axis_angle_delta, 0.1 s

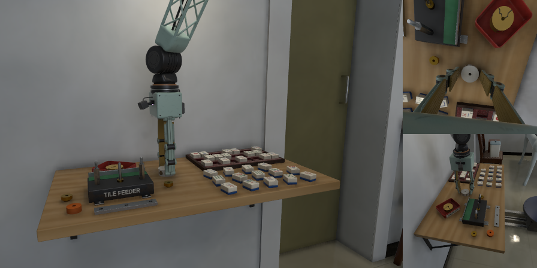R 822 449 34, 0 0 -100, 100 0 0, 68. Camera -105 684 312, 92 -36 -18, -36 -93 0

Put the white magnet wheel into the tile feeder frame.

position: 0.0 0.0 0.0; gripper: 4.8
